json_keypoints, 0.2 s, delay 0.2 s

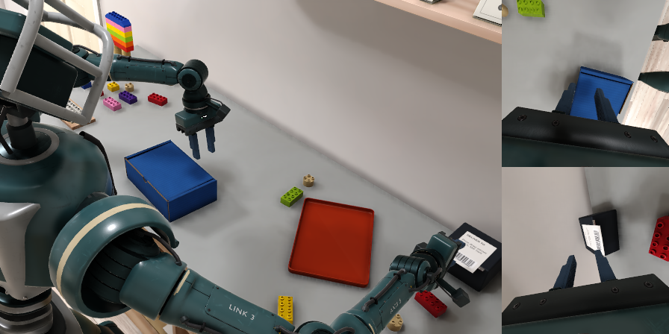R 691 -468 137, 93 -1 -38, -38 0 -93, 35. L 495 144 162, 2 -14 -99, -100 5 -2, 36. Base. Camera -180 -722 954, 55 57 -61, 73 -68 3
{"right": {"points": [579.7, -466.1, 182.0, 701.2, -467.8, 162.3, 680.3, -467.5, 111.1]}, "left": {"points": [492.8, 161.1, 280.8, 466.8, 145.8, 161.3, 522.8, 143.0, 162.6]}, "base": [0.0, 0.0, 0.000]}

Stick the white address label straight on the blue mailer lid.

{"right": {"points": [603.9, -469.3, 134.6, 725.0, -469.9, 113.9, 705.0, -469.7, 64.8]}, "left": {"points": [493.3, 161.0, 280.4, 467.2, 145.7, 161.0, 523.2, 142.8, 162.3]}}
